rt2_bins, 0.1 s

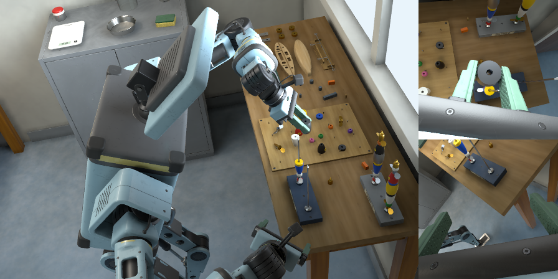R 418 -277 1071, 27 75 -60, 83 -50 -26, 110. L 513 68 1127, 61 -15 -78, -25 -97 -1, 31. Base. Camera 392 -972 2126, -12 71 -70, 99 1 -15

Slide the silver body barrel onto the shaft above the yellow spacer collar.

0 128 128 128 128 128 128 0 122 124 129 128 128 128 195 128 128 128
